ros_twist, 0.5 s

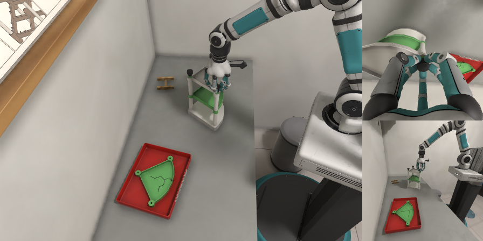R 549 -30 294, 0 0 -100, 50 87 0, 24, tips 0 -19 147, 19 -7 146, 12 16 146, -11 16 147, -18 -6 146. Base. Camera 233 787 1110, 34 -54 -77, -88 -48 -5

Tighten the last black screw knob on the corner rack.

twist: {linear: {x: -0.001, y: 0.000, z: 0.000}, angular: {x: 0.01, y: -0.01, z: -1.95}}
gripper: {position: 0.009}
thumb: {thumb_x: 0.000, thumb_y: 0.000, thumb_z: 0.000}
index: {index_x: 0.000, index_y: 0.000, index_z: 0.000}
middle: {middle_x: 0.000, middle_y: 0.000, middle_z: 0.000}
ring: {ring_x: -0.001, ring_y: 0.002, ring_z: -0.001}
little: {little_x: 0.000, little_y: 0.000, little_z: 0.000}
cmd_vel: {linear: {x: 0.000, y: 0.000}, angular: {z: 0.000}}
